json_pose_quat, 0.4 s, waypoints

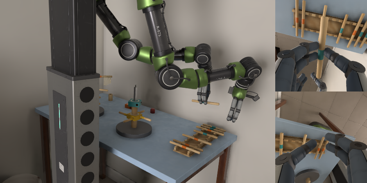R 438 -428 187, -30 2 -95, -80 -55 24, 16, tips 0 -17 145, 12 16 147, -12 16 147. L 437 -279 227, -9 -9 -99, 96 25 -11, 7, tips 0 13 145, 12 -12 146, -12 -12 146. Base. Camera -593 -967 582, 63 73 -26, 76 -65 4
{"right": {"position": [0.438, -0.428, 0.187], "rotation": [0.065, 0.868, -0.472, -0.139], "gripper": 0.016, "thumb": [0.000, -0.017, 0.145], "index": [0.012, 0.016, 0.147], "middle": [-0.012, 0.016, 0.147]}, "left": {"position": [0.437, -0.279, 0.227], "rotation": [0.008, -0.608, -0.791, 0.063], "gripper": 0.007, "thumb": [0.000, 0.013, 0.145], "index": [0.012, -0.012, 0.146], "middle": [-0.012, -0.012, 0.146]}, "base": [0.000, 0.000, 0.000]}

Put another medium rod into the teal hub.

{"right": {"position": [0.439, -0.429, 0.214], "rotation": [0.063, 0.869, -0.471, -0.141], "index": [0.012, 0.016, 0.146], "middle": [-0.012, 0.016, 0.146]}, "left": {"position": [0.437, -0.279, 0.254], "rotation": [0.009, -0.610, -0.790, 0.059], "gripper": 0.000, "thumb": [0.000, 0.004, 0.142], "index": [0.012, -0.004, 0.143], "middle": [-0.012, -0.004, 0.143]}}
